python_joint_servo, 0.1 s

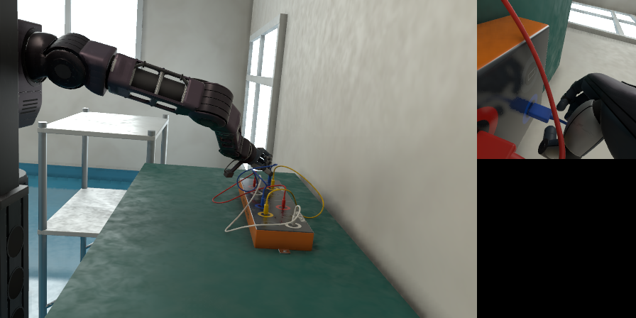R joints 25 78 -52 75 -3 -35 35, 457 -653 76, 6 -86 -51, 100 6 2, 14, tips 15 21 91, 14 58 91, 5 36 63, -8 34 55, -18 33 48. Torso joints 660. Base. Camera -858 -511 376, 98 -2 -20, -1 -100 9
arm.servo_j([0.444, 1.360, -0.901, 1.308, -0.045, -0.614, 0.615])
arm.gripper.move(0.014)
arm.move_thumb(0.015, 0.021, 0.091)
arm.move_index(0.014, 0.058, 0.091)
arm.move_middle(0.005, 0.036, 0.063)
arm.move_ring(-0.008, 0.034, 0.055)
arm.move_little(-0.018, 0.033, 0.048)
torso.move(0.660)
base.move(0.000, 0.000, 0.000)

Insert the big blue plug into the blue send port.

arm.servo_j([0.464, 1.372, -0.905, 1.318, -0.009, -0.617, 0.566])
arm.gripper.move(0.013)
arm.move_thumb(0.015, 0.022, 0.090)
arm.move_index(0.014, 0.057, 0.091)
